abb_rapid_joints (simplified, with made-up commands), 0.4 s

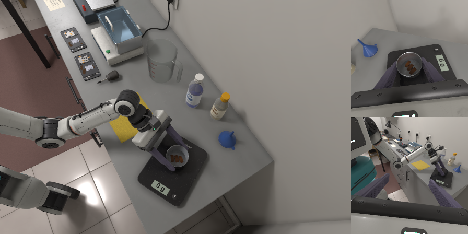R joints 49 34 -27 106 -67 86 -38, 392 -31 1106, -22 88 -41, 98 20 -10, 128. L joints 25 12 21 96 31 -85 147, 613 358 901, 69 -23 -68, -31 -95 0, 73. Torso joints 369. Camera 600 127 1636, -4 46 -89, 97 25 8
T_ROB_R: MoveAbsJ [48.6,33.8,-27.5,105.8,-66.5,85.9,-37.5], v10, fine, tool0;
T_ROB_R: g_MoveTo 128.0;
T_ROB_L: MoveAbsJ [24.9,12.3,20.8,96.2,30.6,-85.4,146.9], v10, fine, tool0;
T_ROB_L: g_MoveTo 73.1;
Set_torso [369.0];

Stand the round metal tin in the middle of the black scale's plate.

T_ROB_L: MoveAbsJ [24.4,11.9,20.8,95.8,30.7,-84.6,146.2], v20, fine, tool0;
T_ROB_L: g_MoveTo 67.0;
